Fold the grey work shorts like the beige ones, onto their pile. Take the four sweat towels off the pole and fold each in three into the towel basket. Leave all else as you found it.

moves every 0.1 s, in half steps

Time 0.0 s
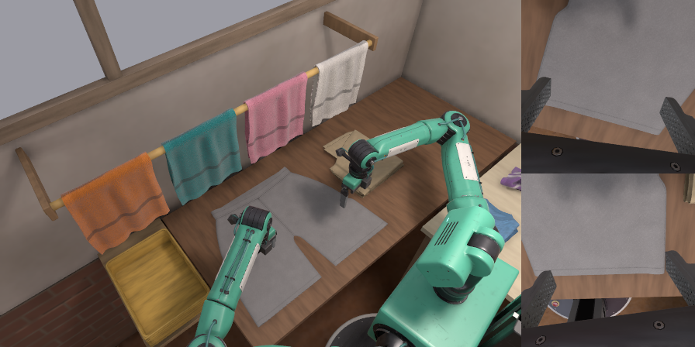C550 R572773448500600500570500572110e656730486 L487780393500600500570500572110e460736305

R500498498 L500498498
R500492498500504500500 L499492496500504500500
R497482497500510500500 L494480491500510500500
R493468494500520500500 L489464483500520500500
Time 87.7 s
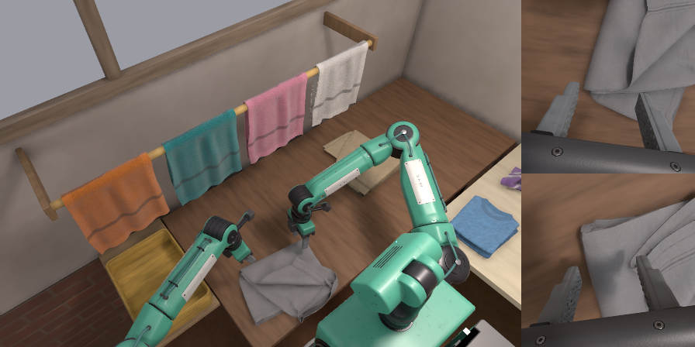C550 R524801419501599487543487410055e605717460 L477774393525595519556501417057e420726302

R502504498498500502500 L502576500476514515500e509504563
R502506498 L502580511476514515500e512512576
R502508500 L501584515476514515497e514518579
R500512500 L499586512479514514500e515522573
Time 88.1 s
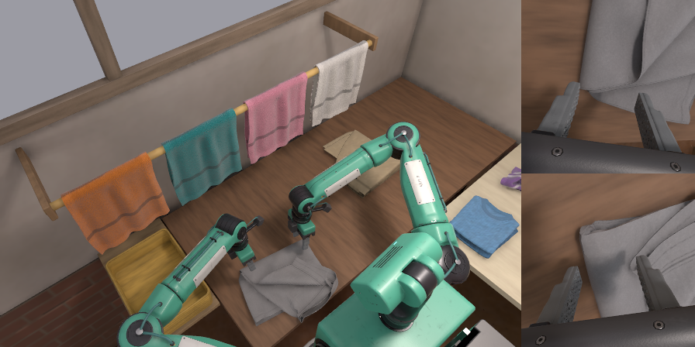C550 R524802419500599485543487411055e606718461 L477792395516599499547491412054e422728316

R500518500 L499582506481510510500e514526560
R500522498 L500568502489506506500e508524539
R500524498 L500546500
L500522498
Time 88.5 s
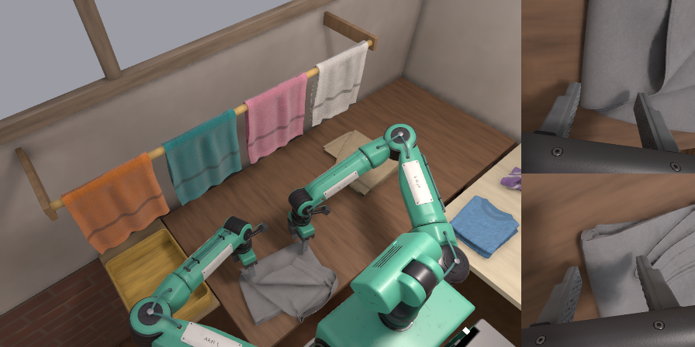C550 R524807419500599485543487411055e604720461 L477807396511599489543485411054e424732325

R502504498 L502506498
hold
hold
R503504497 L502504498502500500503
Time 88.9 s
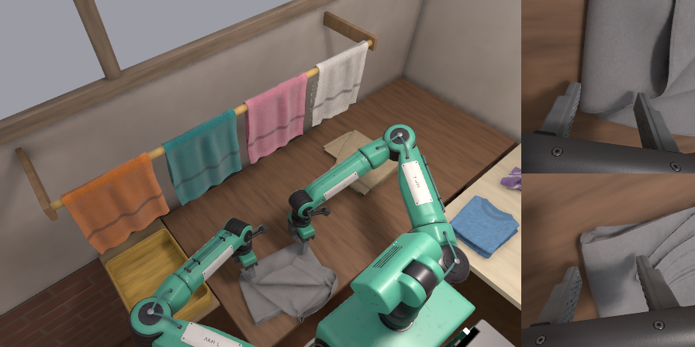C550 R524808419500599485543487411055e604721461 L477808396511599489543486411054e424733325

R503508495500500498503 L502510498502500500504
R503510495 L503512497
R503512497 L504510499
R505512495 L504510499
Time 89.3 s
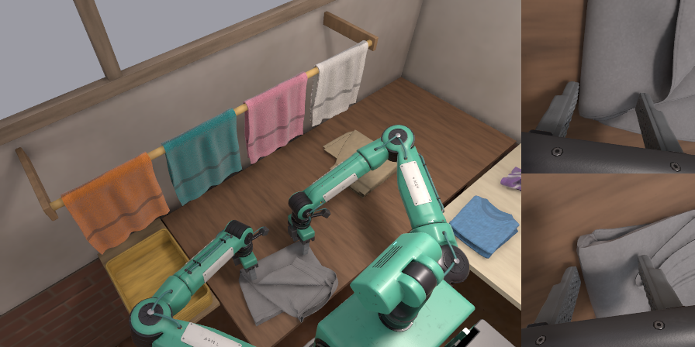C550 R525810418501599486543486411058e603722462 L478810396511599490543486411058e424734325

R505510495 L504510499
R503506497 L503506497500500500503
hold
hold
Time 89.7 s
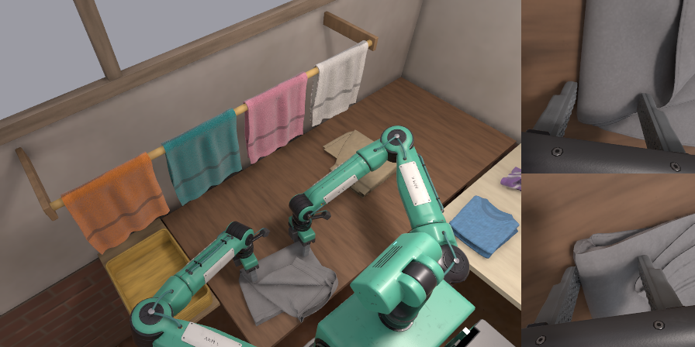C550 R525812418501599486543486411058e603723462 L478812396511599490543486411061e424735326

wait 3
R502502498 L502502498
R502504498 L502506498
R500506498 L502506498
R500506498 L502506498
